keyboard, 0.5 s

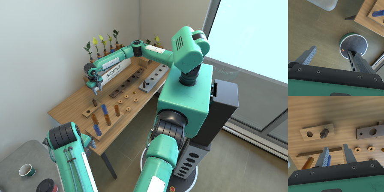R -350 833 785, 0 100 0, 56 0 83, 42. L -240 630 211, 0 100 0, 35 0 94, 110. Base. Camera 1852, 0 75 66, 100 0 0

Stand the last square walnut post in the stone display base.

R> a39 f57 s21 e1
